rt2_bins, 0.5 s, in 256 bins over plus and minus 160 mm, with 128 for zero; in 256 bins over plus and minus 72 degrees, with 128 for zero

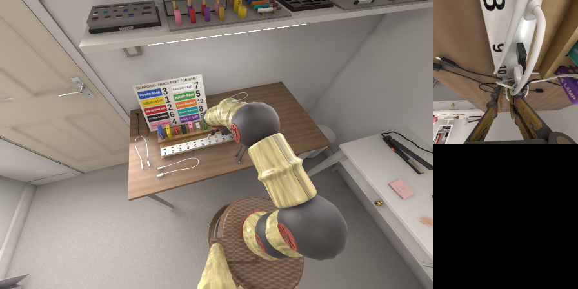R 582 59 54, 18 -62 -77, 96 28 0, 11. Base. Camera 44 194 826, 51 0 -86, 1 -100 0

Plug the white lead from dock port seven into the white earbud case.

0 126 133 132 147 133 129 235 128 128 128
